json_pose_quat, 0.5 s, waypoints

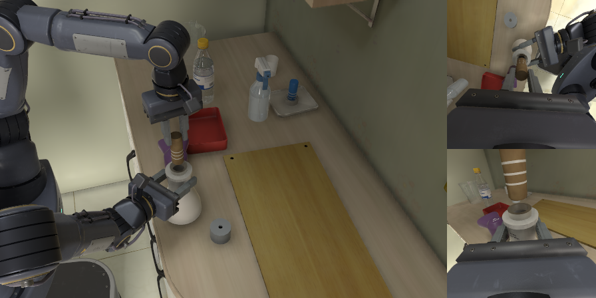R 496 16 120, 68 71 -16, 72 -69 0, 53. L 490 10 255, 1 0 -100, -95 -32 0, 26. Base. Camera 490 -688 918, 10 70 -71, 99 -13 2
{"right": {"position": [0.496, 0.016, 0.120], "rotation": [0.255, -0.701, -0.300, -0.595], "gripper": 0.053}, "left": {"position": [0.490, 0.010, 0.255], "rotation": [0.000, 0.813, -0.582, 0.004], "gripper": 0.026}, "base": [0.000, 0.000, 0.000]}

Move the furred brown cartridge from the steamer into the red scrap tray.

{"right": {"position": [0.497, 0.015, 0.119], "rotation": [0.251, -0.706, -0.300, -0.590], "gripper": 0.044}, "left": {"position": [0.491, 0.014, 0.262], "rotation": [-0.002, 0.814, -0.581, -0.001], "gripper": 0.000}}
